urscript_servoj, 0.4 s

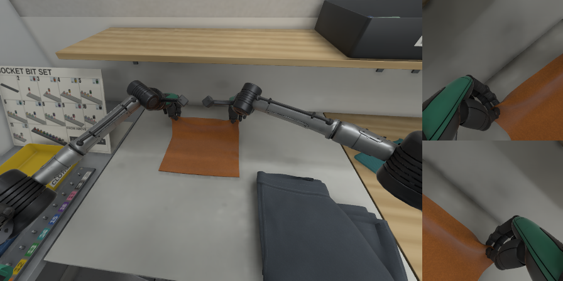R joints 81 18 -84 75 35 -61 63, 658 7 887, 17 2 -99, 98 10 17, 0, tips 16 43 122, 22 59 126, 4 56 126, -13 50 121, -28 52 109. L joints 51 40 -40 90 33 -62 31, 651 229 888, 17 -1 -98, -98 5 -17, 0, tips 16 -42 122, 21 -58 126, 4 -56 125, -13 -52 122, -28 -54 109. Torso joints 242. Base. Head 8 38. Camera 140 12 1296, 70 11 -71, 14 -99 -2
servoj([1.4212, 0.3099, -1.4626, 1.3170, 0.6047, -1.0609, 1.1037]) # right
rq_move(255) # right
set_thumb([0.016, 0.043, 0.122]) # right
set_index([0.022, 0.059, 0.126]) # right
set_middle([0.004, 0.056, 0.126]) # right
set_ring([-0.013, 0.050, 0.121]) # right
set_little([-0.028, 0.052, 0.109]) # right
servoj([0.8825, 0.6959, -0.6936, 1.5735, 0.5673, -1.0768, 0.5324]) # left
rq_move(254) # left
set_thumb([0.016, -0.042, 0.122]) # left
set_index([0.021, -0.058, 0.126]) # left
set_middle([0.004, -0.056, 0.125]) # left
set_ring([-0.013, -0.052, 0.122]) # left
set_little([-0.028, -0.054, 0.109]) # left
set_torso([0.242])
set_base([0.000, 0.000, 0.0000])
set_head([0.1393, 0.6644])

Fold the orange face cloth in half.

servoj([1.4131, 0.4218, -1.4609, 1.5896, 0.4786, -1.1527, 1.2242]) # right
set_thumb([0.018, 0.063, 0.114]) # right
set_index([0.020, 0.042, 0.120]) # right
set_middle([0.004, 0.048, 0.122]) # right
set_little([-0.028, 0.051, 0.109]) # right
servoj([0.7699, 0.8241, -0.6328, 1.8147, 0.5402, -1.0652, 0.6144]) # left
rq_move(255) # left
set_thumb([0.017, -0.062, 0.113]) # left
set_index([0.020, -0.044, 0.120]) # left
set_middle([0.004, -0.050, 0.122]) # left
set_base([0.000, 0.000, -0.0001])
set_head([0.1393, 0.6625])
